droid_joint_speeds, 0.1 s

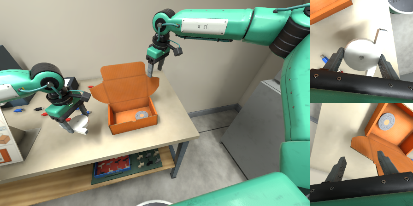R joints 118 33 -109 90 -69 76 -168, 657 -145 232, 15 13 -98, -65 76 0, 71. L joints 106 49 -103 116 -81 85 -54, 515 212 124, 0 0 -100, -87 49 0, 75. Torso joints 482. Base. Camera 136 -19 528, 71 -17 -69, -23 -97 0

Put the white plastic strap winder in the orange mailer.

[0.00, -0.01, 0.00, 0.00, 0.00, 0.00, 0.00, 0.35, -0.14, -0.54, 0.17, -0.22, 0.00, 0.01, -0.80, 0.36, 0.001, 0.000, 0.000, 0.00]
